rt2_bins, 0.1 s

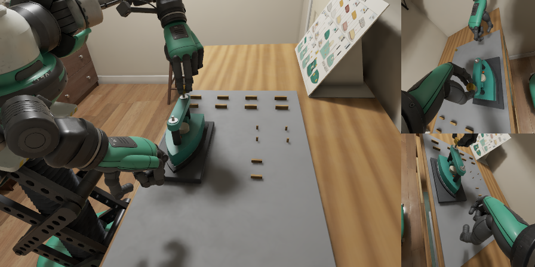R 427 -202 93, 0 0 -100, 67 74 0, 17, tips 17 24 106, 17 70 108, 6 44 74, -10 40 66, -22 39 60. L 445 61 158, 0 -1 -100, -49 87 -1, 17, tips 16 -31 124, 24 -63 125, 7 -63 125, -10 -43 56, -22 -42 51. Base. Camera 615 -492 442, -19 78 -60, 98 18 -9

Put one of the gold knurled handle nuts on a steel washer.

0 128 128 128 128 128 128 209 128 128 128 128 128 128 128 128 128 128 128 128 128 128 128 128 128 127 128 128 128 249 128 128 128 128 128 128 128 128 128 128 128 128 128 128 128 128 128 128
